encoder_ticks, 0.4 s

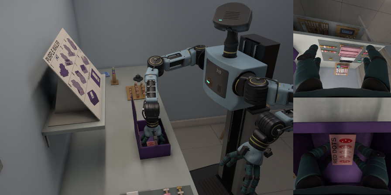R joints 86 5 -108 77 90 -72 81, 461 31 777, 0 0 -100, 99 -15 0, 50, tips 19 -32 131, 19 34 131, -19 34 131, -19 -33 131. L joints 85 138 -85 140 92 -62 -87, 290 457 930, 44 0 -90, 0 100 0, 112, tips 18 66 131, 19 -66 131, -19 -66 131, -19 66 131. Torso joints 632. Base. Camera 766 978 1620, -25 -84 -49, -95 30 -4
3032,2111,821,2928,3075,1234,2972,50,19,-32,131,19,34,131,-19,34,131,-19,-33,131,3019,3613,1077,3644,3093,1338,1060,112,18,66,131,19,-66,131,-19,-66,131,-19,66,131,632,0,0,2048

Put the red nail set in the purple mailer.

3042,2114,829,2939,3080,1224,2976,57,19,-36,131,19,39,131,-19,39,131,-19,-37,131,3019,3613,1076,3644,3093,1338,1060,112,18,66,131,19,-66,131,-19,-66,131,-19,66,131,632,0,0,2048
